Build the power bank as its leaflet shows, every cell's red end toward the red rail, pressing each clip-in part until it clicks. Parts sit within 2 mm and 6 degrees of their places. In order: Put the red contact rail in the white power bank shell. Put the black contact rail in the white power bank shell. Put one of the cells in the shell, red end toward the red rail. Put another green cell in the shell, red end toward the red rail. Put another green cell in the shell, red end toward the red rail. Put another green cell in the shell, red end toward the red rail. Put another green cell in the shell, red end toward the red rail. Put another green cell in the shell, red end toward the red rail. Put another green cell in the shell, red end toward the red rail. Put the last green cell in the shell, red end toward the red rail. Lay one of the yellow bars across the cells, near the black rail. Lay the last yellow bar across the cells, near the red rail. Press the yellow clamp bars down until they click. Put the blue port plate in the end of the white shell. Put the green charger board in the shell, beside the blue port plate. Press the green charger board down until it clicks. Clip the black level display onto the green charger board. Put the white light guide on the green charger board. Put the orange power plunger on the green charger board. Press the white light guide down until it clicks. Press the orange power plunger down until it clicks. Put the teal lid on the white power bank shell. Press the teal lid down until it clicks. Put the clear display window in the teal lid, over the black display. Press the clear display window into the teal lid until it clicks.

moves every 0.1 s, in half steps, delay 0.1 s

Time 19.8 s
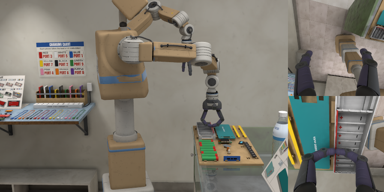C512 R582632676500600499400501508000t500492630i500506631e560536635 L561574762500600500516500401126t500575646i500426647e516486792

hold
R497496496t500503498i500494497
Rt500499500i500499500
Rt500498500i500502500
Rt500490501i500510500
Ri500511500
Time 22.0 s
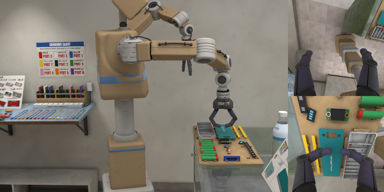C512 R592626653501600500400501508019t500482630i500517631e560531616 L561574762500600500516500401126t500575646i500426647e516486792

R537496409
R537496409
R536496408500498500500
R537500411
R535504415
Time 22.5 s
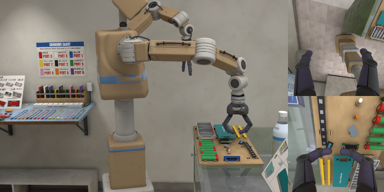C512 R602626628500600500400500506019t500482630i500517631e558530606 L561574762500600500516500401126t500575646i500426647e516486792

R530514425
R521522443
R512520466
hold
hold
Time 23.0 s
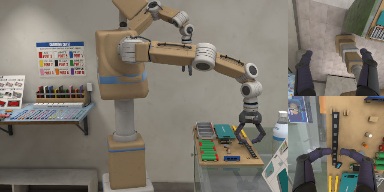C512 R610631611500600501400500506019t500482630i500517631e559536608 L561574762500600500516500401126t500575646i500426647e516486792

hold
hold
hold
hold
R492496503
R491496505
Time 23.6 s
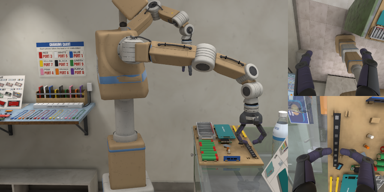C512 R610631611500600500400500506019t500482630i500517631e559537608 L561574762500600500516500401126t500575646i500426647e516486792

hold
R493496501
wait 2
R493506501499500497500
R493516501500498491500
R493522501501498489500
